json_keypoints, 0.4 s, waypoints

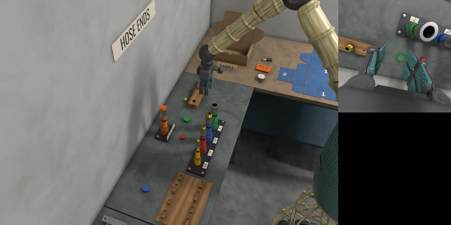R 730 -453 225, -1 1 -100, 14 99 1, 50. Base. Camera 556 838 1388, 20 -66 -72, -97 -25 -4
{"arm": {"points": [730.3, -454.2, 345.4, 724.5, -487.7, 225.1, 734.6, -418.0, 225.8]}, "base": [0.0, 0.0, 0.000]}

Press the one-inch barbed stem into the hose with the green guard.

{"arm": {"points": [772.1, -597.2, 280.0, 766.5, -631.4, 159.8, 776.7, -561.7, 160.2]}, "base": [0.1, 0.0, 0.000]}
